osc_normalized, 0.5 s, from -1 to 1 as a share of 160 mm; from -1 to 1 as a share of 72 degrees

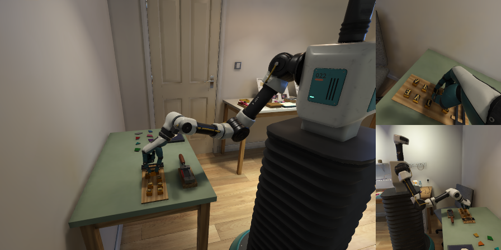R 556 -331 849, 12 27 -96, 96 -28 4, 4, tips 15 33 124, 16 60 125, 6 44 67, -10 41 60, -22 41 54. Camera 721 270 1280, -45 -82 -36, -88 48 0

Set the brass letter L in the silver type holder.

[-0.700, 0.093, 0.009, 0.000, 0.000, 0.000, 1.00, 0.001, 0.046, -0.015, 0.006, -0.036, -0.010, 0.001, 0.004, -0.017, -0.004, 0.009, -0.021, -0.002, 0.008, -0.013]
